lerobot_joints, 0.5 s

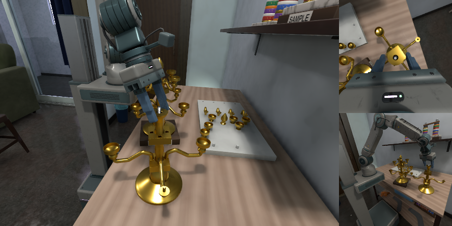R joints 60 33 -8 92 32 44 -70, 375 -522 257, 39 -11 -92, -28 -96 0, 58. Torso joints 577. Base. Camera 439 -885 439, -9 89 -45, 99 12 3
{"j1.pos": 59.9, "j2.pos": 32.7, "j3.pos": -7.6, "j4.pos": 91.7, "j5.pos": 32.2, "j6.pos": 44.4, "j7.pos": -70.3, "grip.pos": 53, "t1.pos": 576.6, "forward.pos": 0.0, "left.pos": 0.0, "turn_left.pos": 0.0}

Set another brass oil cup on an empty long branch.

{"j1.pos": 55.1, "j2.pos": 25.4, "j3.pos": -9.1, "j4.pos": 93.9, "j5.pos": 28.7, "j6.pos": 47.6, "j7.pos": -63.4, "grip.pos": 53, "t1.pos": 576.7, "forward.pos": 0.0, "left.pos": 0.0, "turn_left.pos": 0.0}
